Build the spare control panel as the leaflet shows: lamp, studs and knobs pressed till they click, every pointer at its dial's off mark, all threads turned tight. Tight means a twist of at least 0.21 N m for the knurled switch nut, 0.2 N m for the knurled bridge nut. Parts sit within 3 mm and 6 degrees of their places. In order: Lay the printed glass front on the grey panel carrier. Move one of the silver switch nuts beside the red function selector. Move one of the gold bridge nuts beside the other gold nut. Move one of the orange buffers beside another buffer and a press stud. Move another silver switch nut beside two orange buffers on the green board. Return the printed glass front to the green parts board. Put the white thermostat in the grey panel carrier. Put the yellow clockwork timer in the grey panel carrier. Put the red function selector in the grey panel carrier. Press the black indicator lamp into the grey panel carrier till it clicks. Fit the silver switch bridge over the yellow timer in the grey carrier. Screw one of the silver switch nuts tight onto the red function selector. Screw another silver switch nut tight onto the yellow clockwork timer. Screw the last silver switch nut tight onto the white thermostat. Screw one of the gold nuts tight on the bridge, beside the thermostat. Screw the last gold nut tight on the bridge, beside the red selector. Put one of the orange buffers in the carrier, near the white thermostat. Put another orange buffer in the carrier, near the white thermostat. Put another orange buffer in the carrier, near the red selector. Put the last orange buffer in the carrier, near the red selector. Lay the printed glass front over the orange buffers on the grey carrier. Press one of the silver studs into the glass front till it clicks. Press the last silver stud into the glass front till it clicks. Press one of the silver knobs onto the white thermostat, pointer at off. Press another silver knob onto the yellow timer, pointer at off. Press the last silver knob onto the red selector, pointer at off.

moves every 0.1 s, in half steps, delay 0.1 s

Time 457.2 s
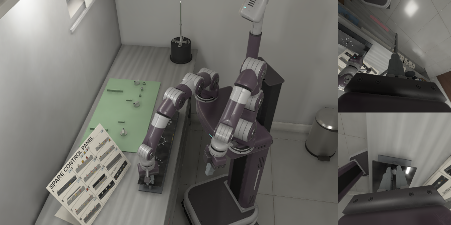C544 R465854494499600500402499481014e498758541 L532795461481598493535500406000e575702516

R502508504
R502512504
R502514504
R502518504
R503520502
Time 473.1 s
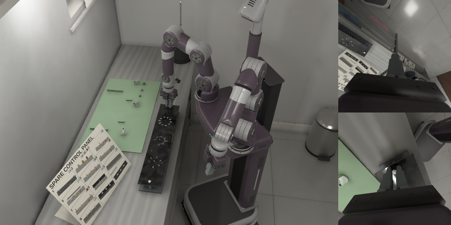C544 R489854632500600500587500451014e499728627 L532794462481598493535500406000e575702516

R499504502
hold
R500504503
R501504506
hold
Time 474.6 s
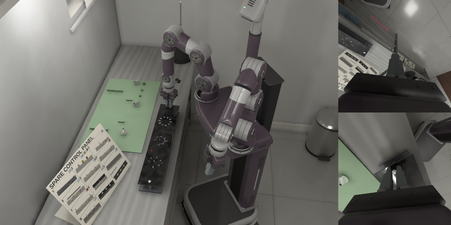C544 R489854632499600501587501451014e499728627 L532794462481598493535500406000e575702516

R504504495
R502504494
R501504496
R498504496
hold
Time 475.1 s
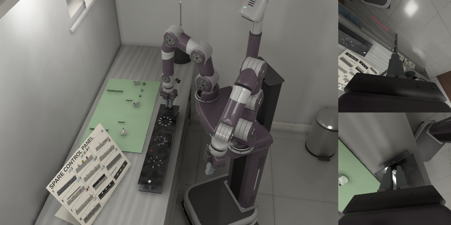C544 R488854632500600501587500451014e499728627 L533794462480598493535500406000e575702516

R498506499
R497506500
hold
R496504502
R496504505
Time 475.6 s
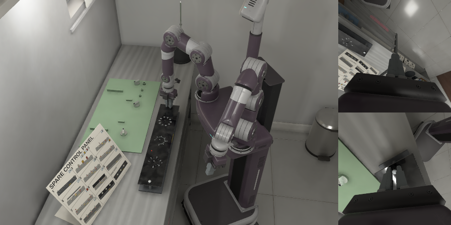C544 R488854632500600500587500451014e499728627 L533794461480598493535500406000e575702516

R497506508
R498504506
R499504507
R501504508
R503504510
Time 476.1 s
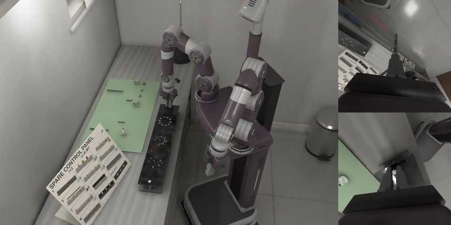C544 R488854633500600500587500451014e498728628 L533795461481598493535500406000e575702516

hold
R504502508
R502502507
R500502503
R500502500
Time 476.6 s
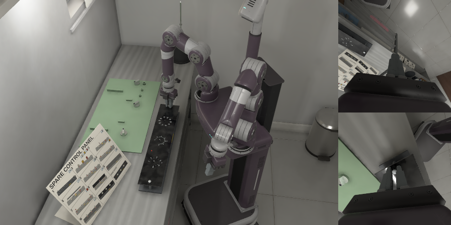C544 R489854633500600500587500451014e499728628 L532795461481598493535500406000e575702516

R497502498
R498502496
R498504496
hold
hold
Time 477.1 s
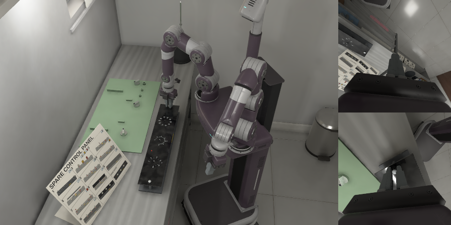C544 R488854632500600500587500451014e499728627 L533794462480598493535500406000e575702516

R500504497
R501504496
hold
R502506494
R502506491
R503506490
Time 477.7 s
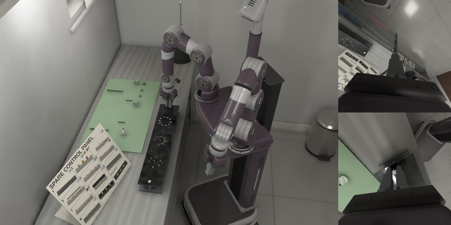C544 R488854632499600501587501451014e499728626 L533794462480598493535500406000e575702516

R504506488
R503506487
R503506490
R500498497500500500500
hold
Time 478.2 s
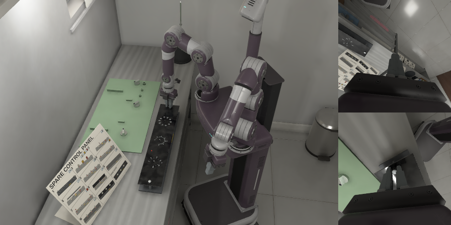C544 R488854632499600501587501451014e500728626 L533794462480598493535500406000e575702516

hold
hold
hold
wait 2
R501502496
R501506496e497508500
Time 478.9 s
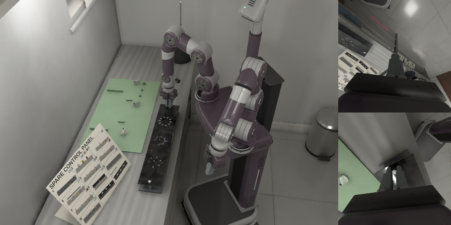C544 R488854632499600501587501451014e500728626 L532794462481598493535500406000e575702516

R500508497e500510500 Le502502501
R500512497e497514500
R500516497e496516502 Le500500500
R501518496e496518502 Le500498500
R498500499e495498503 Le498500499
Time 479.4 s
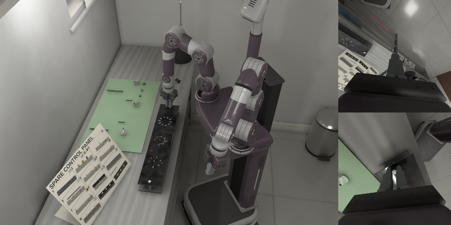C544 R488854632499600501587501451014e501729625 L533794461480598493535500406000e575702516

hold
hold
hold
hold
hold
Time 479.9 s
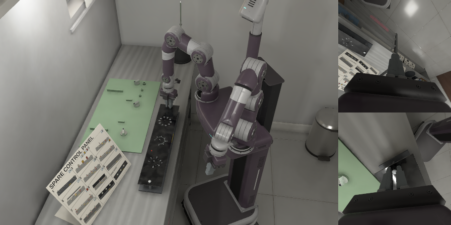C544 R488854632499600501587501451014e500729626 L533794462480598493535500406000e575702516

R500500497500500500514
hold
hold
R501498496
R501494498
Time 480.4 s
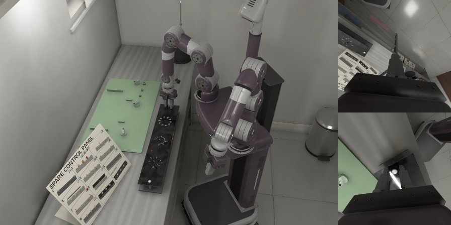C544 R488854632500600501587501451028e500729626 L532794462481598493535500406000e575702516

R501484498498500499500
R491478493497512500500
R463478478497538500500
R439486464498564499500
R419496454501584498500
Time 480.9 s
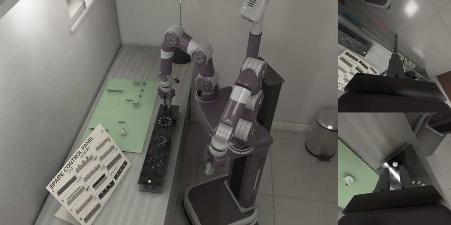C544 R482850628500600499572500431028e499726621 L533794462480598493535500406000e575702516

R410504446501596498500
R407508444500600500500
R407508444499600502500
R407508446500600503500
R407506446500598503500
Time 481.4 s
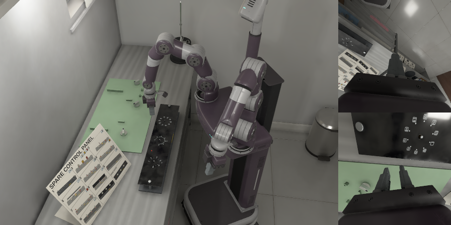C544 R458852614501600500493500400028e487732610 L532794462481598493535500406000e575702516

R407506444499598502500
R407508444499600502500
R406508445499600502500
R406508445500600503500
R408506445500598503500
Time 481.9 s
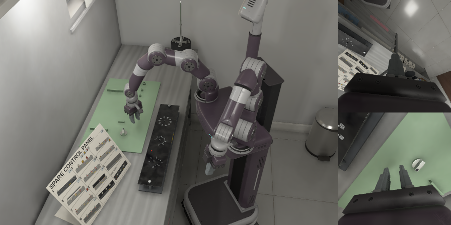C544 R434854599501600500418501443028e476742601 L532794461481598493535500406000e575702516

R418510452500588503500
R437514463500568503500
R462516477499542502500
R482508491499520502500
hold
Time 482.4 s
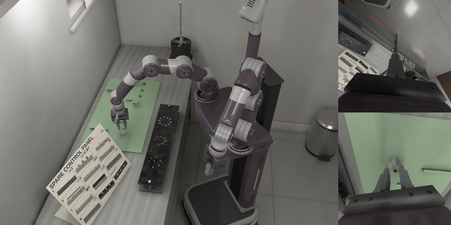C544 R420857590501600499400501491028e470753597 L532794461481598493535500406000e576702516

hold
hold
hold
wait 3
R503500502
hold
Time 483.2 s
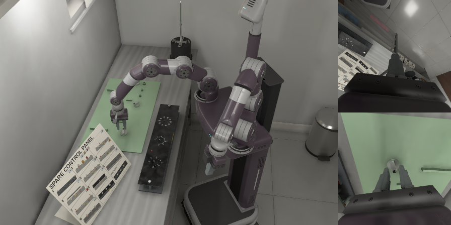C544 R420857591500600499400500491028e470753597 L532794461481598493535500406000e575702516

hold
hold
R507518501
R510536500502502501500
R509544502
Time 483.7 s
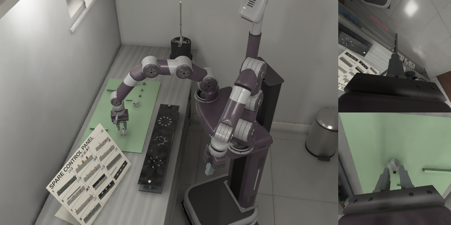C544 R421862591500600500400500492028e469755596 L532794461481598493535500406000e575702516

R503536500
R502522501
hold
hold
R503496500500500500472
